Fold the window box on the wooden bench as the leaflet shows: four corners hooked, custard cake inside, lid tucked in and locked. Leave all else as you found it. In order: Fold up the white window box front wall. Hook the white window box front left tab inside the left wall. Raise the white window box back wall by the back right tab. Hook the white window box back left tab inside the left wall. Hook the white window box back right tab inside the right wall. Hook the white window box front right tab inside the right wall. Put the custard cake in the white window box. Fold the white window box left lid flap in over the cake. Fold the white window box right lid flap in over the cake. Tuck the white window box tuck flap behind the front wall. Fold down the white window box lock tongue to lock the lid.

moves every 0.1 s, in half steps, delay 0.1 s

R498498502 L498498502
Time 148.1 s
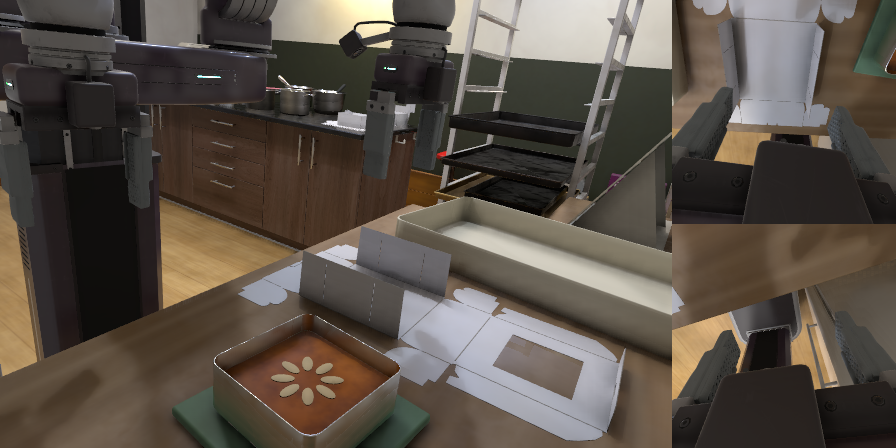C519 R446539354501600500432500426094e432414364 L524529388499600501432500427094e495418421

B496503502
B487510508
B475519516
B465527522
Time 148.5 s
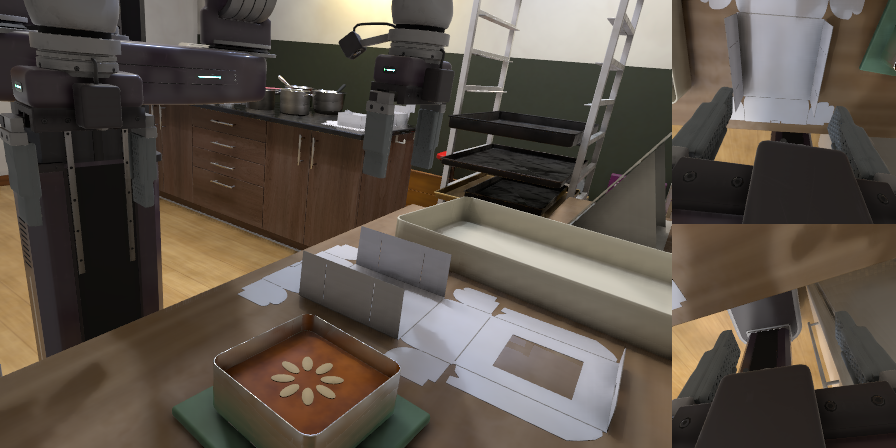C519 R446540358501600500434501425094e432414368 L524530393499600501433501426094e495418425

B458532526
B456534527
L500500498 B459531525
B467526521
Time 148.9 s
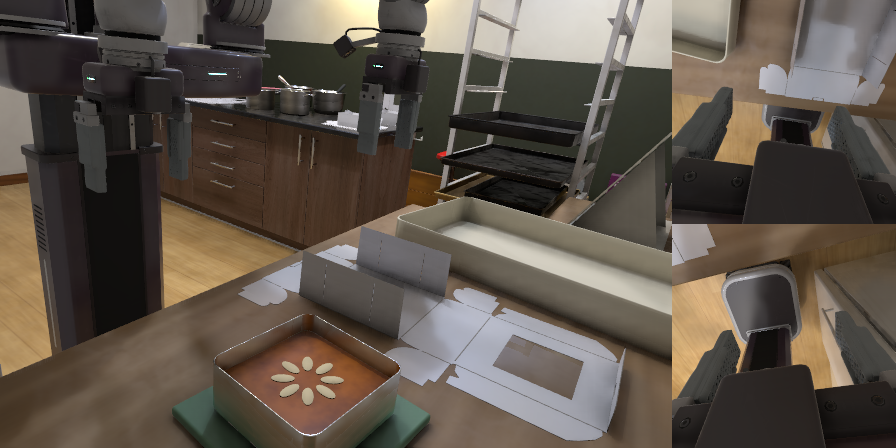C519 R448539385501600499440500420094e433414390 L523529426499600500439500421094e492418452

B478517514
B490508507
hold
R501502492
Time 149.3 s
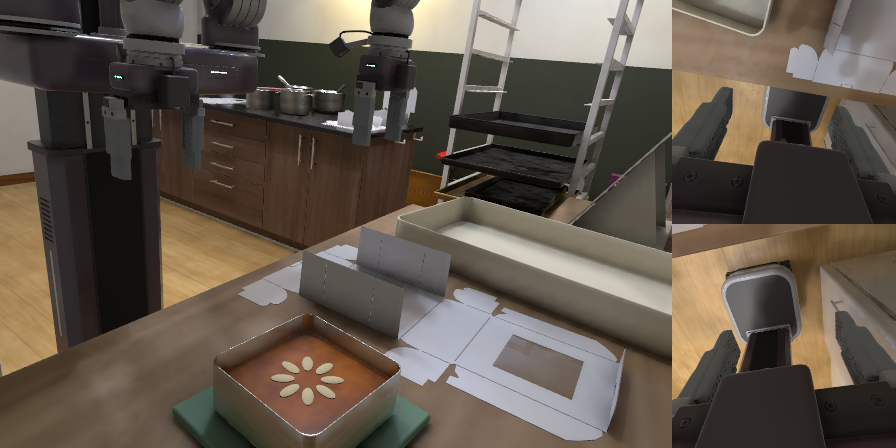C519 R448539396501600499443500418094e433414404 L522529440499600500442500419094e489418468

hold
hold
hold
hold
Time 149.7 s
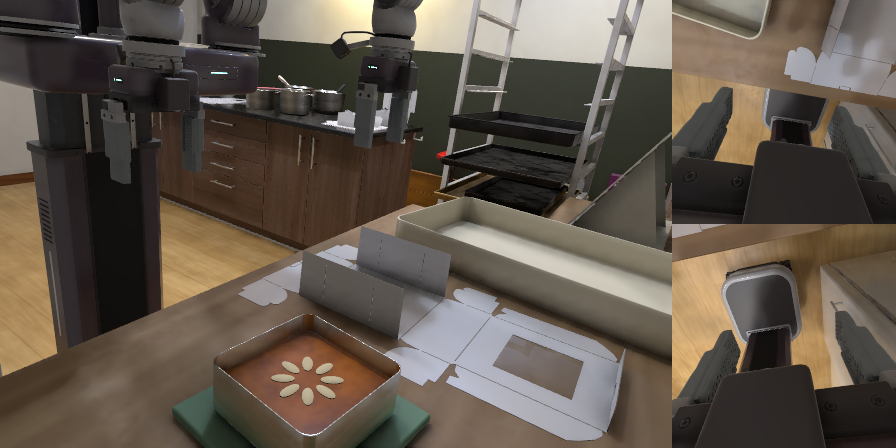C519 R448539395501600500442500418094e433414404 L522529439499600501442500419094e489418468

hold
hold
R511494505498486500496 L503494490498500496496
R521488509494470501489 L506490481495500495489
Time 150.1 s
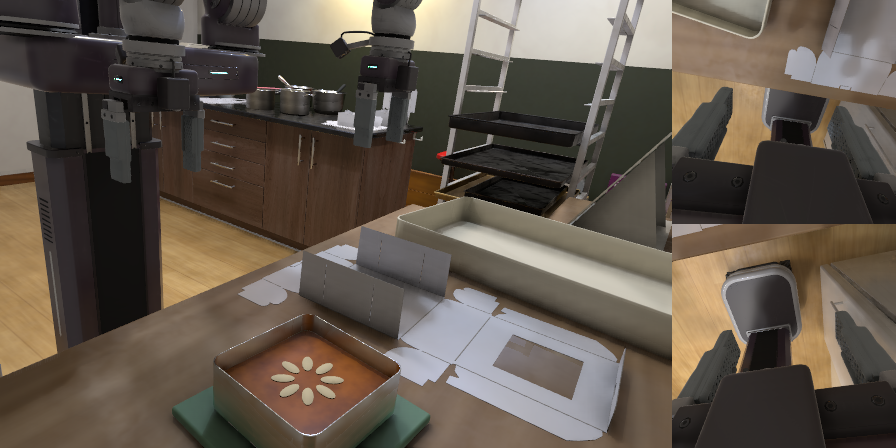C519 R449539395501600500443500418094e433414404 L522529438499600501442500419094e489418468

R532484514490456501500 L511486474493500493500
R540484515488448499493 L514484468493500489493
R544484517490446499500 L513482462492500487500
R544482517490444501493 L513482462493500489493
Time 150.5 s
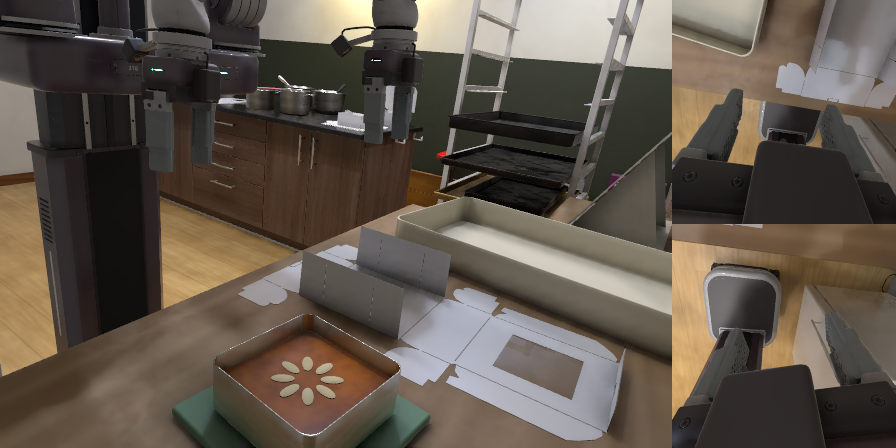C519 R457536398502600492475493403076e434413410 L525527432506600496442500419076e488418467

R544482515488444501500 L515482462491500489500
R544482515488444501493 L515482462491500489493
R544480517490444501500 L514482464491500489500
R547480518490444499493 L514482464493500489493
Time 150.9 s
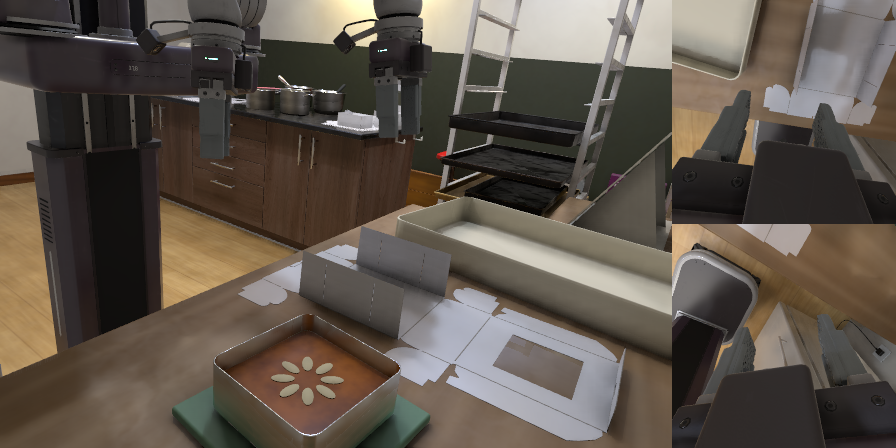C519 R467532402505599485518484403062e435412417 L529523423515598490442500418062e486417465

R545482519490446499500 L513482462493500489500
R546482516490444501493 L513482462491500489493
R546482516488444501500 L514482464490500487500
R544482517490446499496 L516482464490500487496
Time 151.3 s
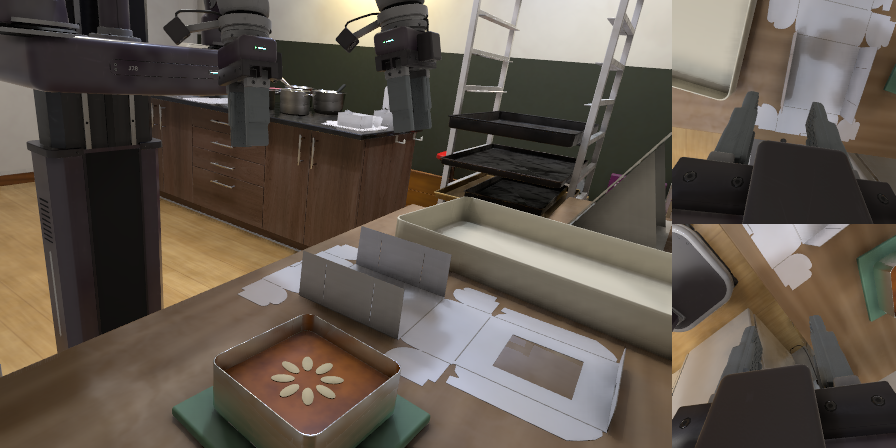C519 R477528406512597480556477421048e437411421 L532519415523596484442500418048e485418463

R538484515492454499500 L510484470493500491500
R530486512492466499500 L507486477495500493500
R515492508496480500500 L504492487
L500496496
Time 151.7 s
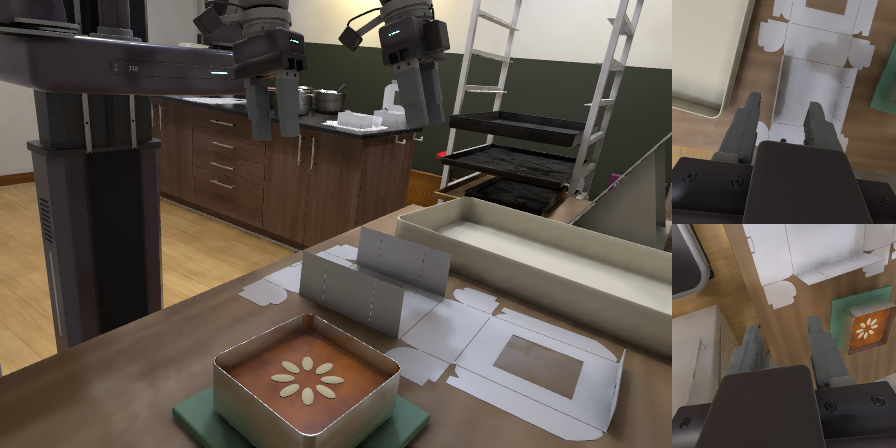C519 R485525409518596478578473444044e438411424 L535517409529594480442500418044e484418462

hold
hold
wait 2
L498498502
R496498500 L497498504
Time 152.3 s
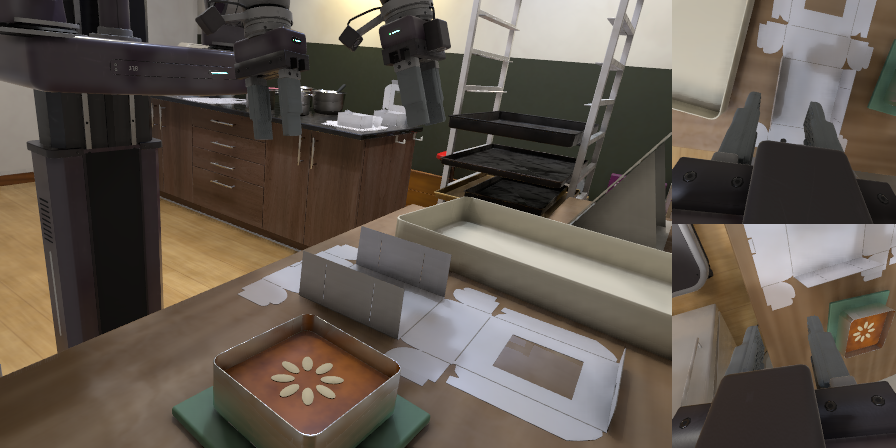C519 R485525409518596479579473444044e438411424 L535517409529593480442500418044e484418462

hold
hold
R498498502
hold
R498502500 L498500500
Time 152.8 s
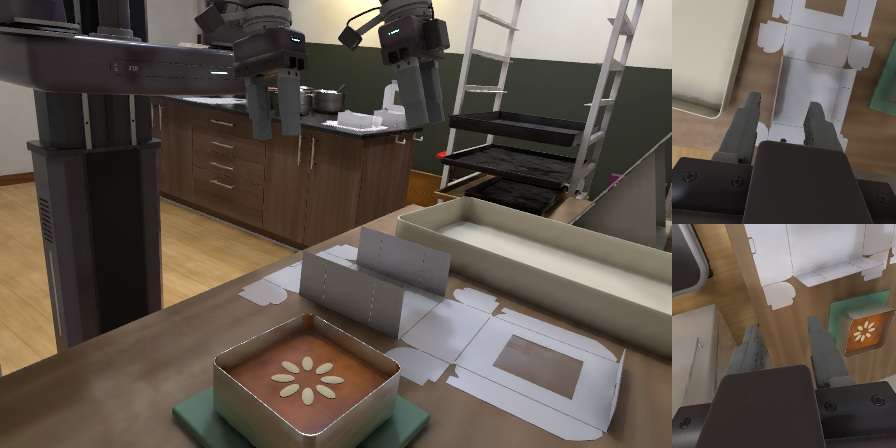C519 R485525409518596479578473444044e438411424 L535517409529593480442500418044e483418462

R498510500e500512500 L498510500e502512500
R498522500e500524500 L498524500e500526500
R498534502e500536500 L498534502e500538500
R498544502e504544500 L498542500e502542500
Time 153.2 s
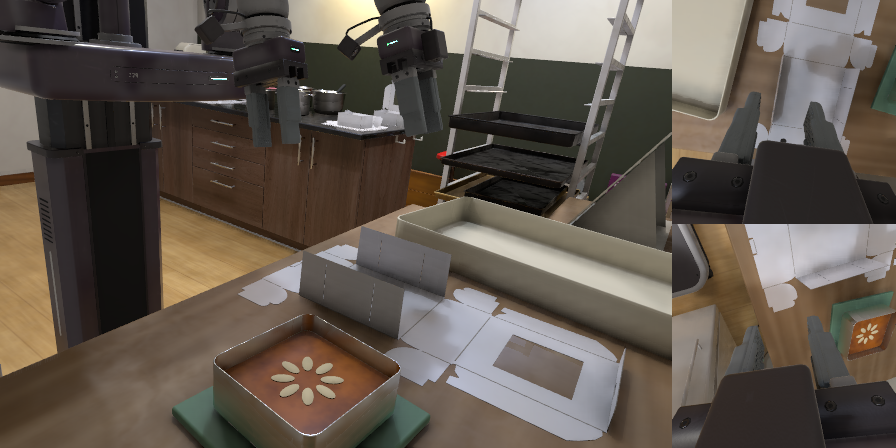C519 R485529409518596479578473444044e438413424 L535521409529593480442500418044e484421462

R498552500e506550499 L498552500e503548496
R498546500e504546500 L498546500e502546498
R498542500e502542500 L498540500e500542500
R498538502e500540500 L498536502e500540502
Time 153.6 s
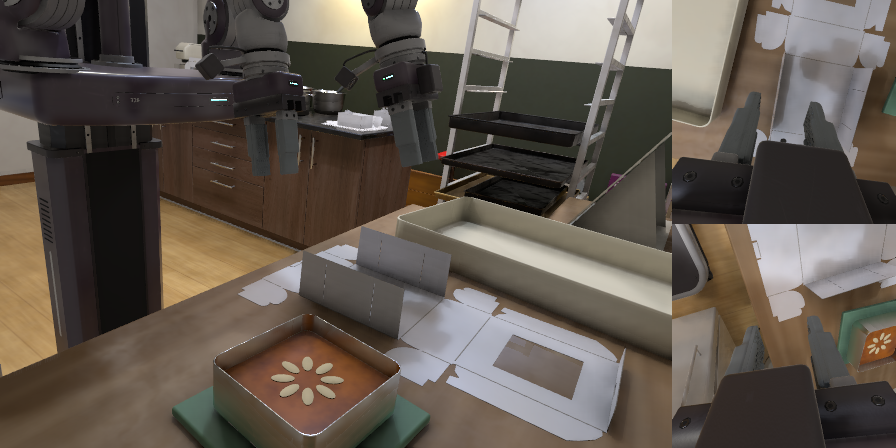C519 R485539409518596479578473444044e439423424 L535531409529593480442500418044e484431461

R498540502e500542500 L498540502e502542500
R498538500e498540500 L498538500e500542500
R498540500e500542500 L498538500e500542500
R498540500e500542500 L498538500e500542500
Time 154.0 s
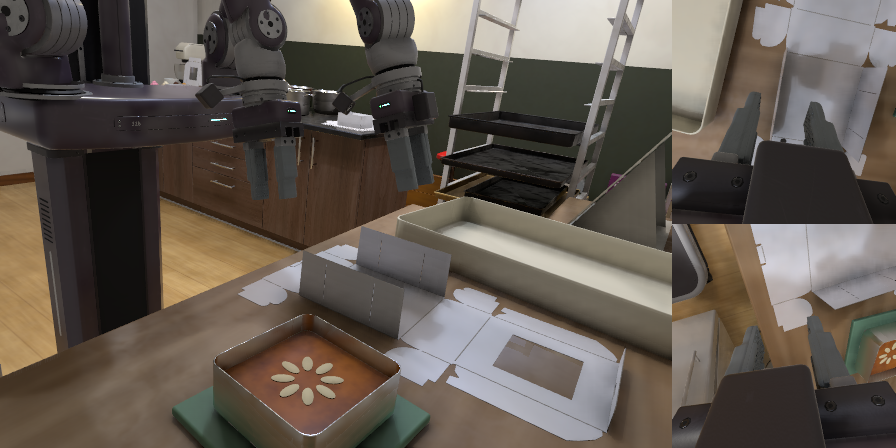C519 R485548409518596479578473444044e439433424 L535540409529593480442500418044e484440461

R498538502e500540500 L498538500e500542500
R498540502e500542500 L498540500e502542500
R498542500e502542500 L498542502e502542500
R498538500e500540500 L500538502e500540500
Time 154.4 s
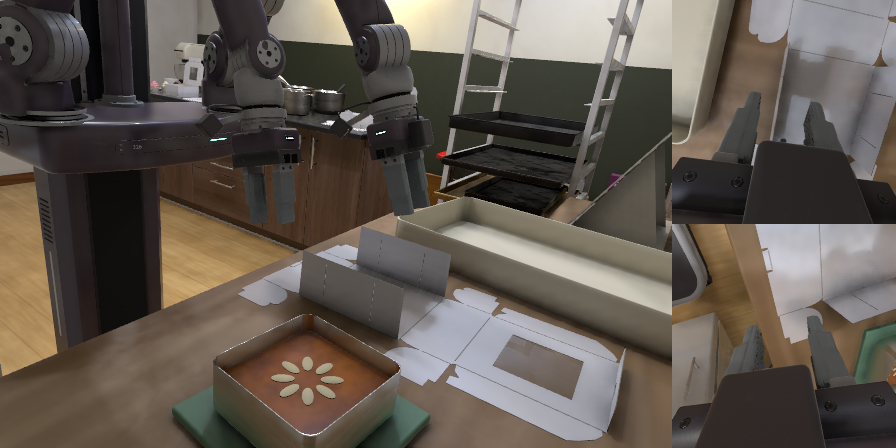C519 R485558409518596479578473444044e439442424 L535550409529593480442500418044e484449461

R498530500e496534500 L500528500e498536502
R498518500e494524501 L498518500e497528504
hold
hold
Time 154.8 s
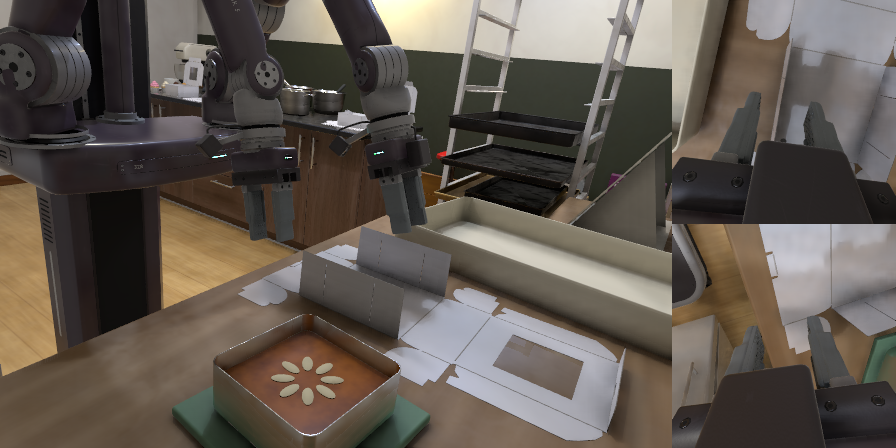C519 R485563409518596479578473444044e438449424 L535555409529593479442500418044e483456462

hold
hold
hold
R500498502 L504514498500500500497
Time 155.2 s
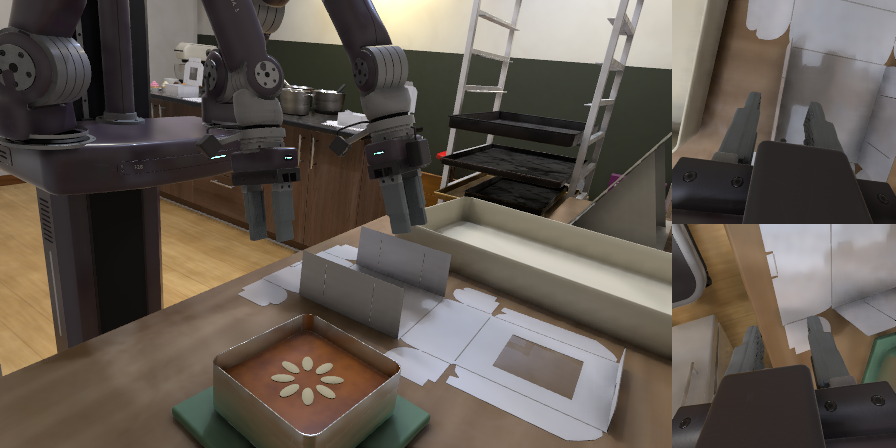C519 R485563409518596479578473444044e438449424 L535555409529593480442500418044e483457462

R502498504500500498497 L509534495500500500493
R504498503 L515550490
R504496503 L519556490498500498497
R504496503 L517550490
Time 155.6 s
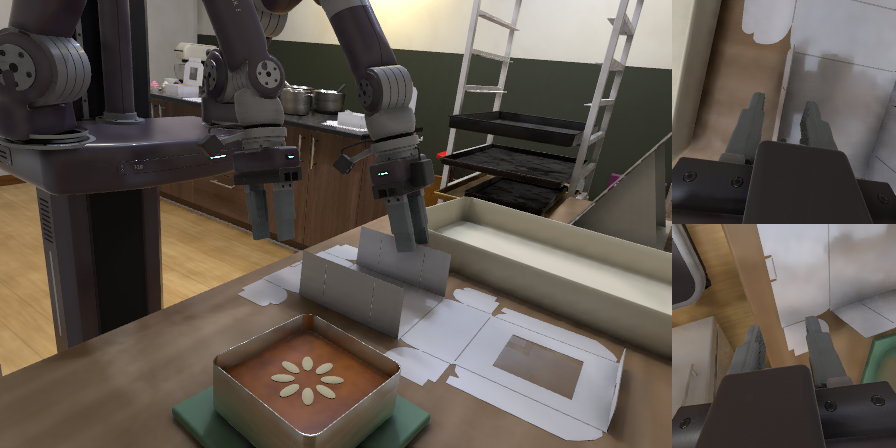C519 R486563409519596478578472444041e438449424 L538564407529594480442500418034e487462459

R504496503 L511538493
R504496503 L506522497
L502508500500502500466
R500498502
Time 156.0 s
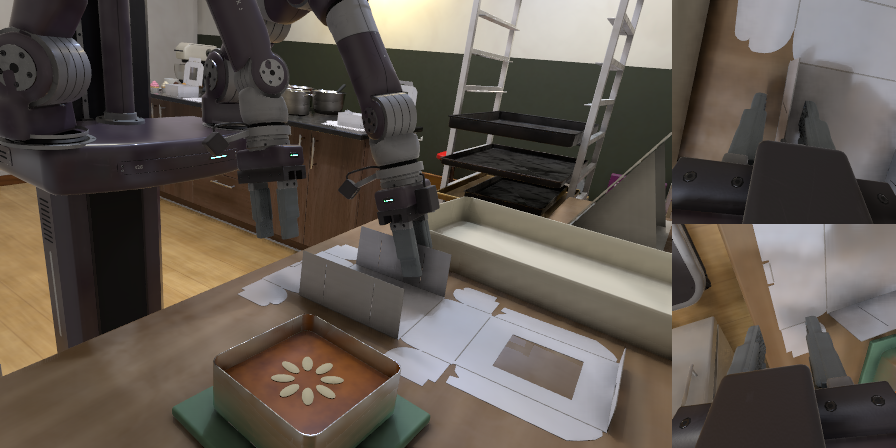C519 R487562410519596478578472444041e438449424 L540571406529593479442500418020e490468456

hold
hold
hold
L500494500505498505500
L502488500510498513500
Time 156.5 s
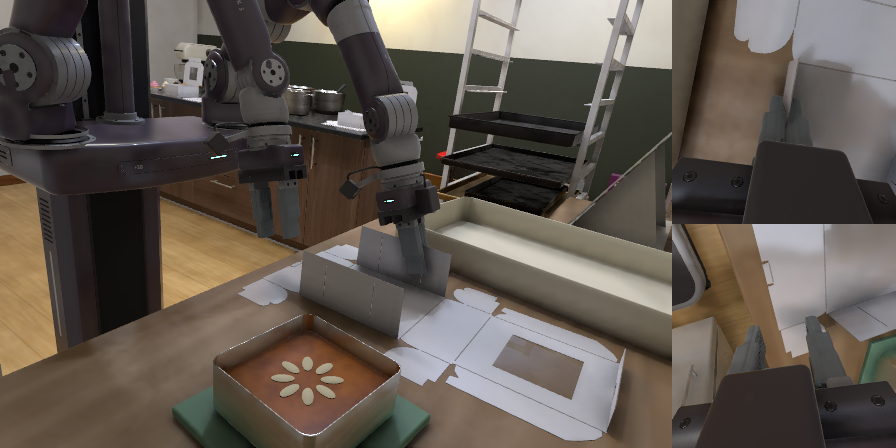C519 R487562410519596478578472444041e438449424 L540571406528594480442500419004e490469456

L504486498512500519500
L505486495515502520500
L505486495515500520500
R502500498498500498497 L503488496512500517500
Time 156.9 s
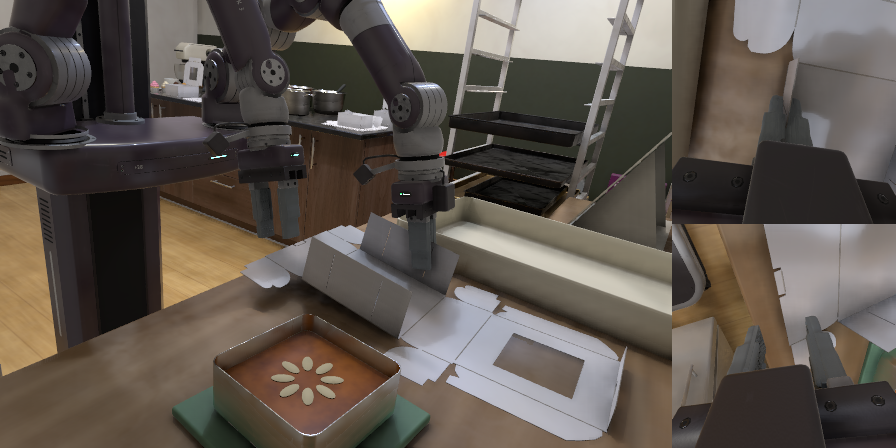C519 R487562410519596478578472444041e438449424 L542568405515598489442500419005e494471454

R520508485495500495500 L502494498507500509500
R537512473493500489500
R533494474
R524472481498500496497
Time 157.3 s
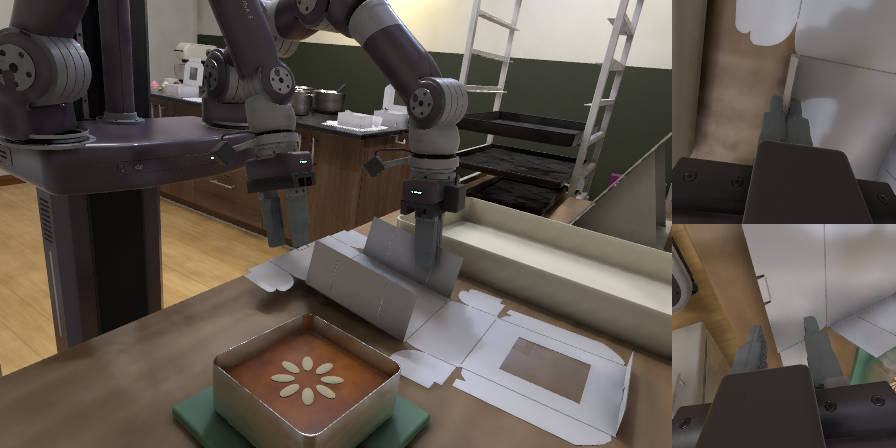C519 R493564406523594475577467445038e440452424 L542567405509599494442500419005e496476452

R516472486500500500500 L496502502495500495500
R515486490 L495504505490500487500
R515496490502500502500 L493506505488500483500
R517502488502500504495 L491508505488500483500
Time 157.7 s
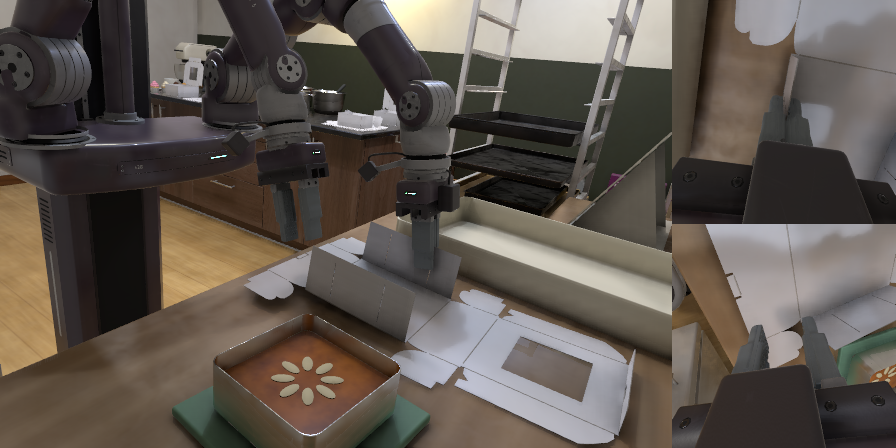C519 R497560403523594476577467445035e441451422 L542568405515598489442500419004e495473453

R522506483 L493508505490500483500
R524506481 L493506505490500485500
R524508481502500498500 L493510505490500487500
R522514483504500498500 L493512505495500491500
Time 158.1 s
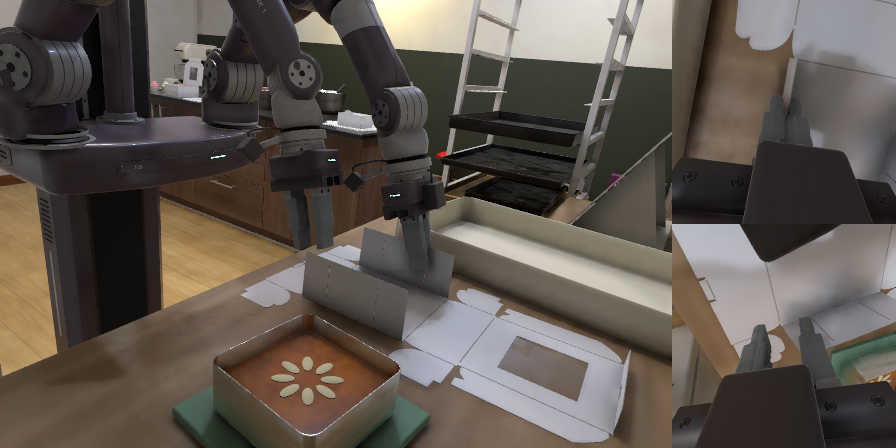C519 R502561399521595477578469445030e445453420 L541569406527594481442500419005e491468455

R515528492508498497500
R504538500514496498500 L495512505500500500500
R497530506526496501500
R495516509536496502496
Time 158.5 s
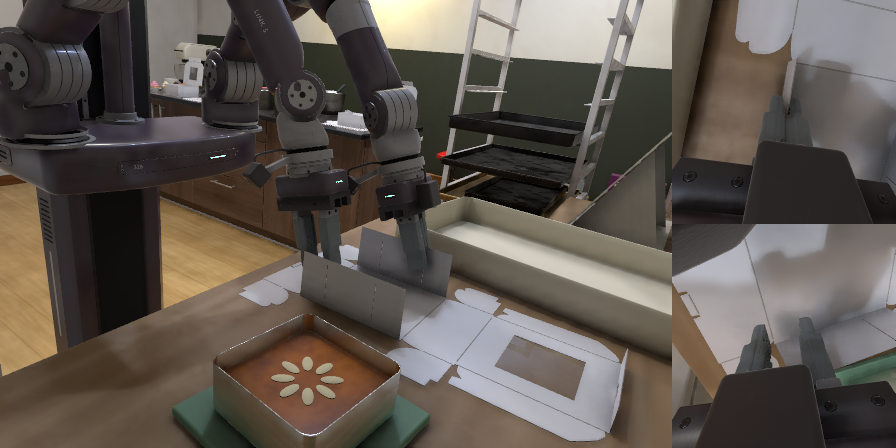C519 R504568398522597486579474444030e449458416 L540569406530593478442500419004e490467456

R496510513542496501500
R498506514546496500496
R500504514544496499500
R499502512538496499500
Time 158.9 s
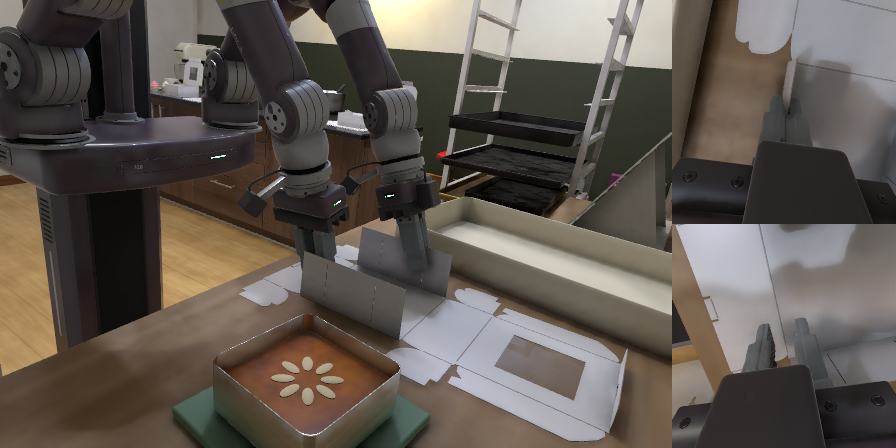C519 R504571400521596517580493441022e450461407 L540569406530593478442500419004e490467456

R499500508524496499500
R499500504510498499478
R500498502504500500500
hold
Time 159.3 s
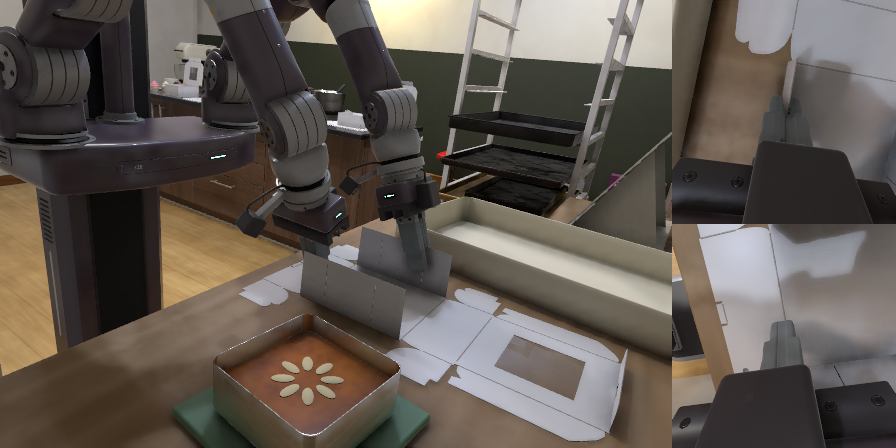C519 R504571401521593531582501442000e451464401 L540569406530593478442500419004e490467456

R498498500
hold
hold
L497512504502500502530
hold
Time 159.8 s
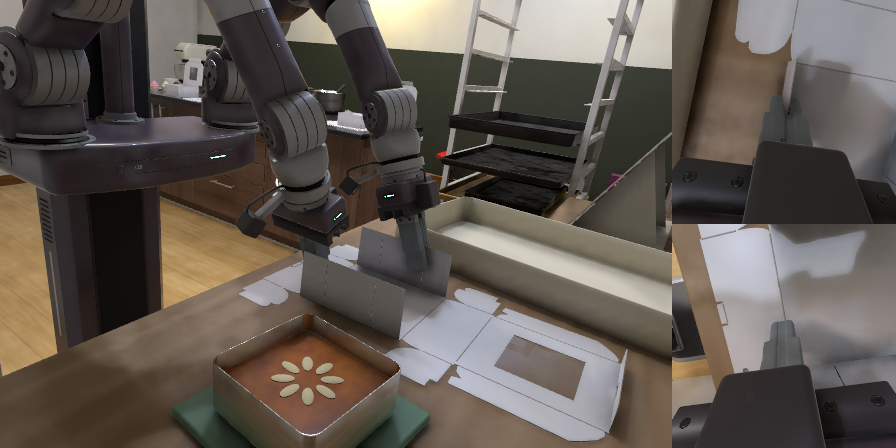C519 R504571401521593531582501442000e451465401 L540569406530593478442500419004e490467456

hold
hold
R498498502498500500510
R490492503490502501500 L498494502
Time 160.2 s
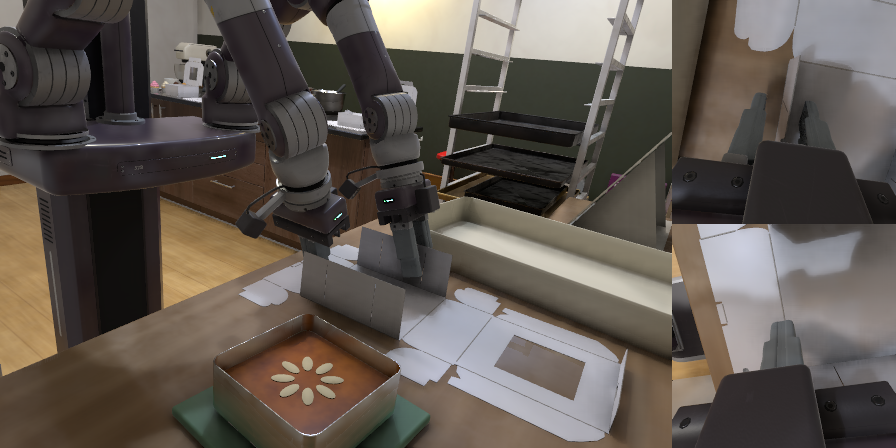C519 R504571401521593531582501442000e451465401 L540571406529593479442500419034e490468456

R483484506476502501525 L498492502
R473476511462504503500 L496490502
R466470514452504504516 L496486502
R462468517450504502500 L496486502
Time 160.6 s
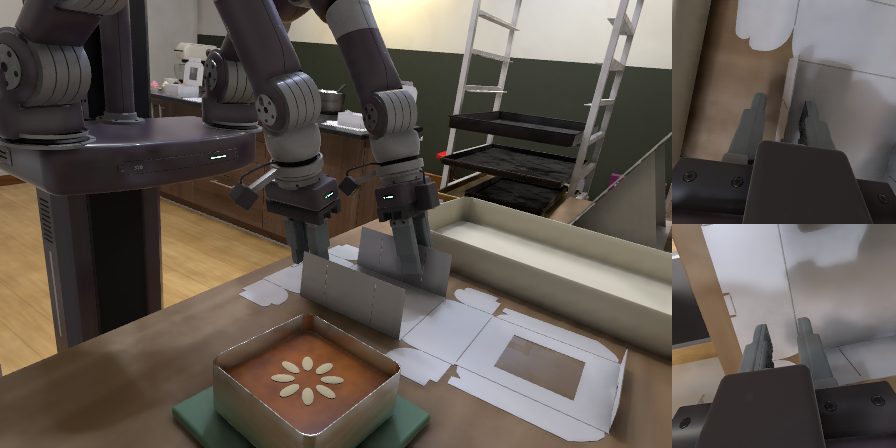C519 R500568403519598511580491441040e448458408 L540570406529593479442500419034e490467456

R462468519454504502500 L496488502
R462474521462504501500 L496490502
R461488525478502499500 L496490502
R463500525490500499500 L496490500
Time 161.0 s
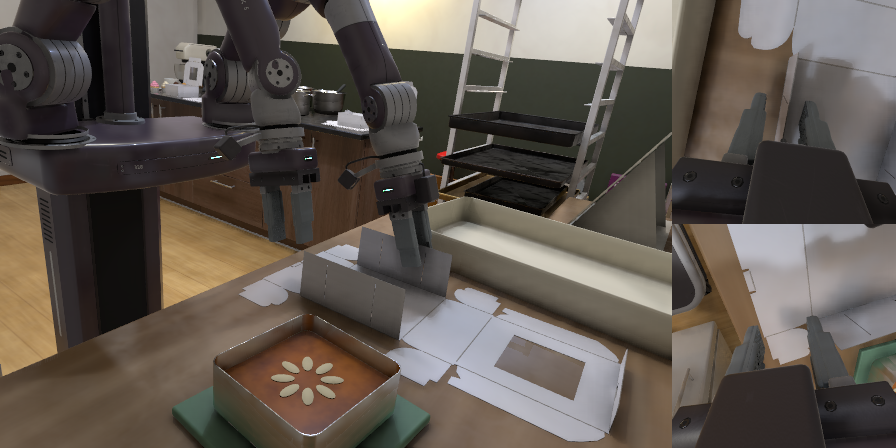C519 R491562407519596480578473444043e442450421 L539567407529593479442500419034e489466457

R478504515
hold
hold
hold
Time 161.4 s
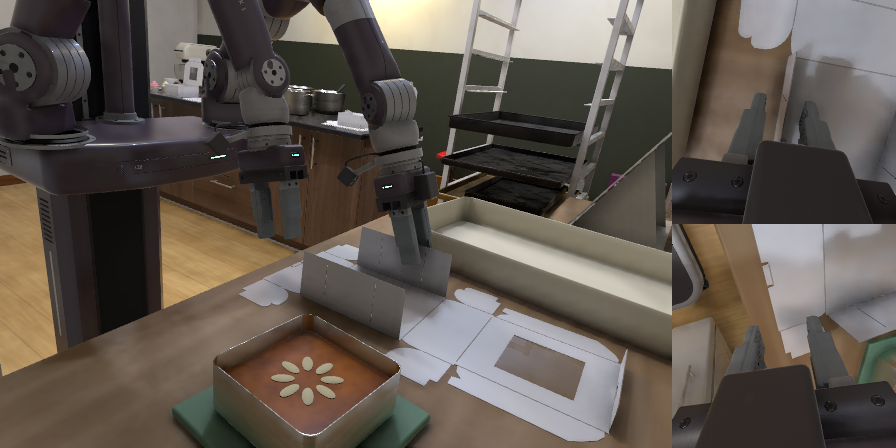C519 R488563409519596478578472445043e439449424 L539566406529593479442500419034e489465457

R496498502 L502506500
R496498502500500500497 L504516498
R498498500 L503520496
L504518498
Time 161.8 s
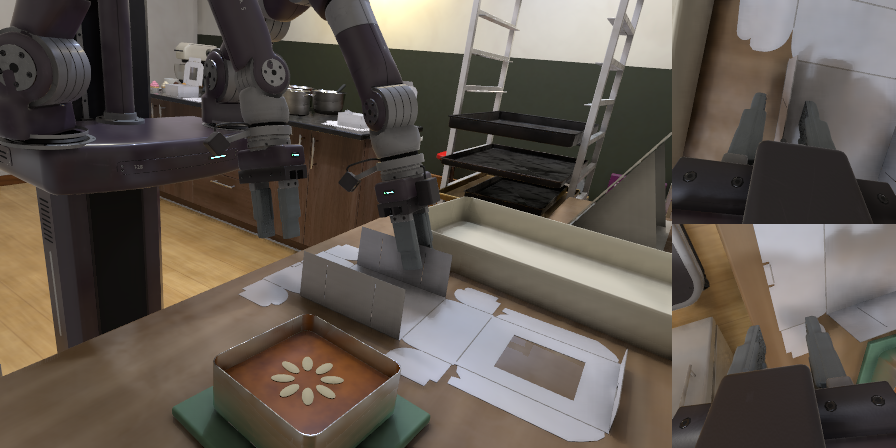C519 R488562410519596478578472445040e439449424 L540569406529593479442500419034e489467456

R498498500 L504510498
L500504500498500500466
L498500500
hold
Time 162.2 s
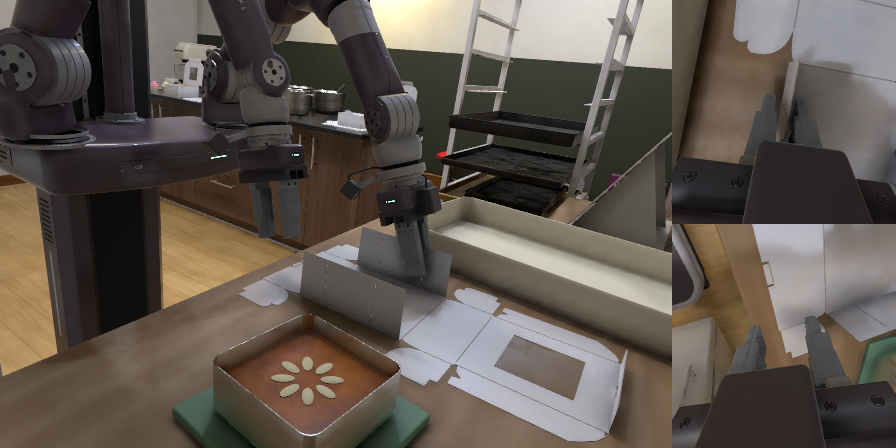C519 R488562409519596478578472445040e439449424 L541571405529593479442499419005e491469455

R498498500
L500496500502500500500
L502492502504500503500
L500490500509500511500
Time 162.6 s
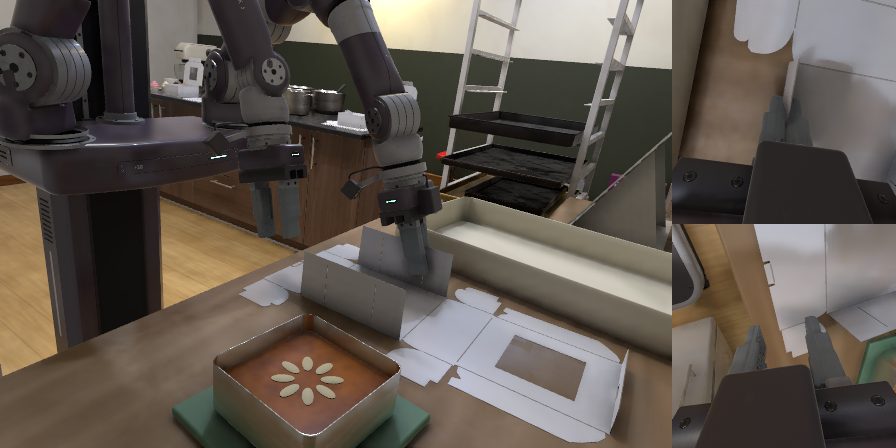C519 R487562409519596478578472445040e439449424 L541571405528594480442500419004e491469455

L502488498512500519500
L505486495515500522500
L505486495515500522500
R502500498500500500497 L503488496512500517500
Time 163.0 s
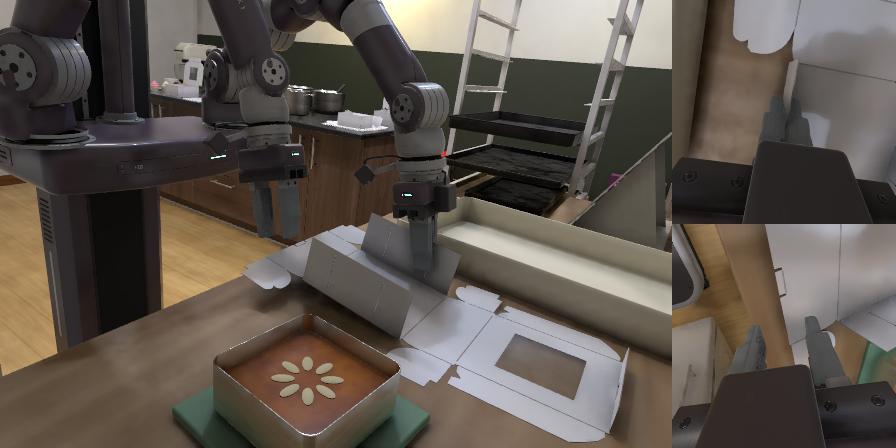C519 R488562409519596478578472445040e439449424 L542568405514598489442500419004e494472454

R520508485495500495500 L502494498507500509500
R537512473493500489500
R535492473495500491500 L498498502
R524470481 L496498502498500498500
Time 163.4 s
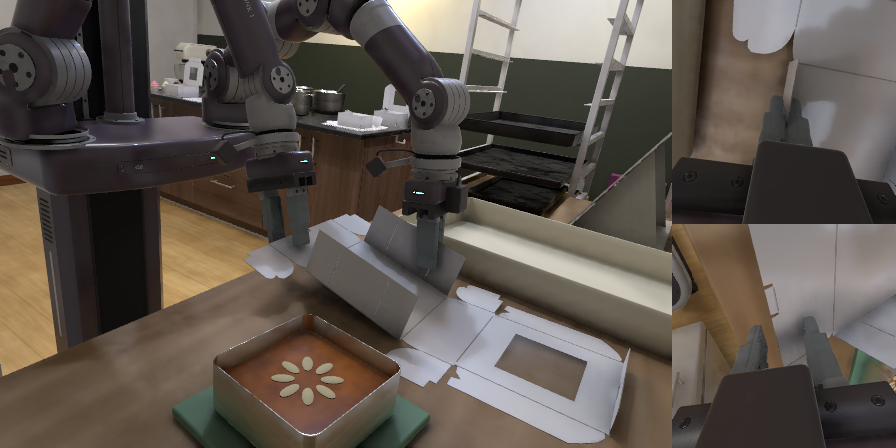C519 R493564405523594475577467446037e441451423 L543568404508599494442500419004e496476452

R517472488500502500500 L496502502495500493500
R515484490500500502496 L494504503492500487500
R517496488502500502500 L493506505490500483500
R518502486502500502494 L491506505488500483500
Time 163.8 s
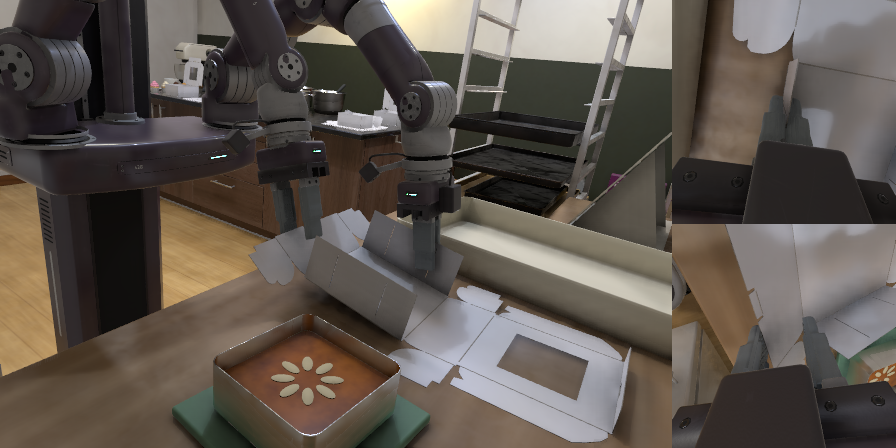C519 R497559403522594475577467446033e441450422 L542569404515598489442500418004e495474453

R522506485 L493506505488500483500
R524506483500500500500 L493506505488500485500
R524508481502500500500 L493504505491502489500
R522514483504500498500 L494502503495502493500
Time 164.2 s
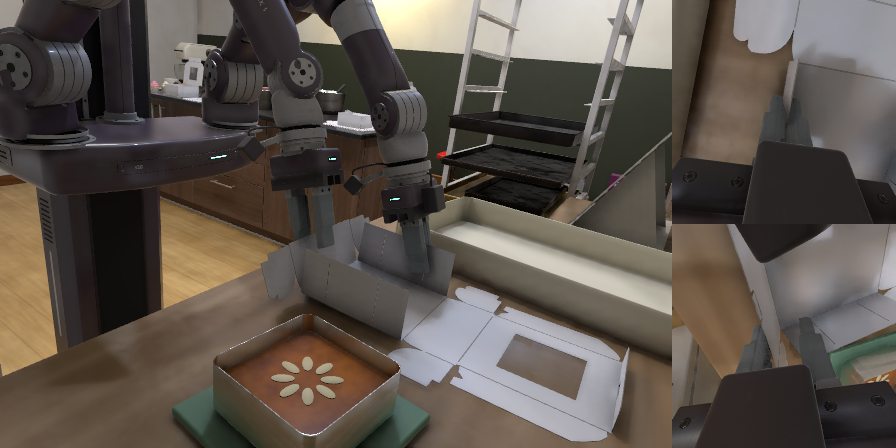C519 R502561399521595477578469445030e445453419 L541571405527594481442500418004e491469455

R515526490508498497500
R502536500514496498500
R497530506526496501500
R495518509536496502496
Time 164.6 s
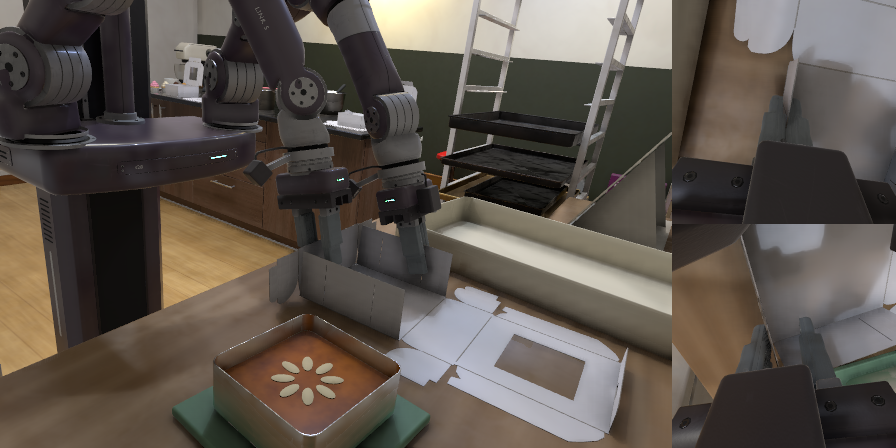C519 R504568397522597486579474444030e449457416 L541571406529593479442500419004e490469455

R496510513542496501500
R498508514546496500496
R500504514544496499500
R499502512536496498500
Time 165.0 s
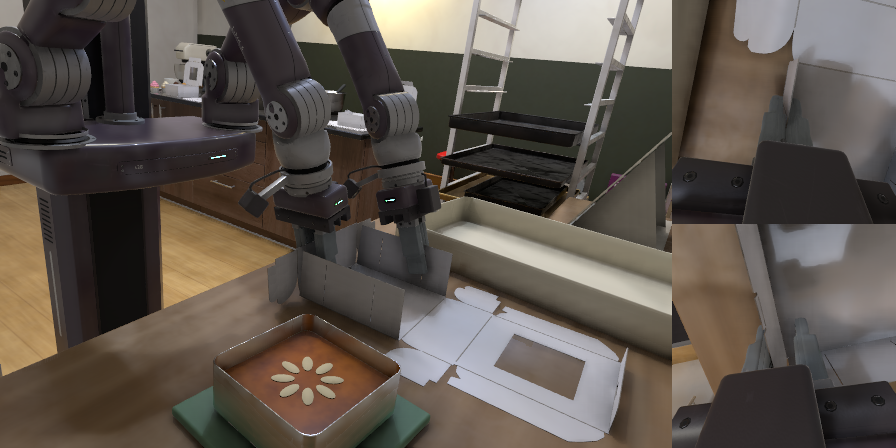C519 R504570400520596517581493441022e451460406 L540571405529593479442500419004e490469455

R499500508524498499500
R499498504512498501478
R498498502504500500500
hold
